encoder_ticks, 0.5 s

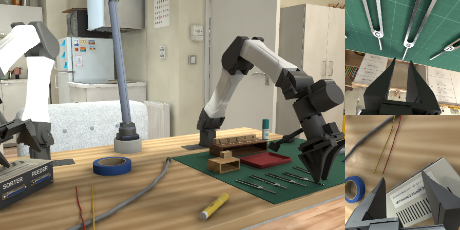R joints -40 -12 134 54 52 120, 330 -348 884, 44 44 -78, 43 -87 -25, 75. L joints -4 35 83 31 93 6, 560 335 803, 50 8 -86, -17 99 -1, 28. Camera 1157 -343 1083, -90 41 -14, 41 91 -1
1598,1909,3570,2668,2638,3413,75,2007,2450,2994,2404,3103,2112,28

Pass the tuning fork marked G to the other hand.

1598,1909,3570,2668,2638,3413,75,2006,2457,3000,2396,3101,2111,28
